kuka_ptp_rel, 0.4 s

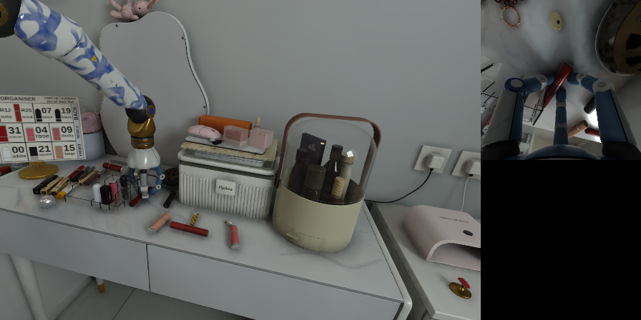R joints 7 57 21 80 -25 48 78, 608 60 15, 0 -1 -100, 56 -83 1, 23, tips 0 -21 146, 17 10 146, -15 9 147. Torso joints 502. Base. Camera 370 -594 419, 63 67 -39, 75 -65 9

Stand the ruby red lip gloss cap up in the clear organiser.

GRIP(18.8)
SET_thumb({thumb_x 0.0, thumb_y -1.8, thumb_z 0.5})
SET_index({index_x 0.5, index_y -0.2, index_z 0.9})
SET_middle({middle_x 3.5, middle_y -2.3, middle_z -0.4})
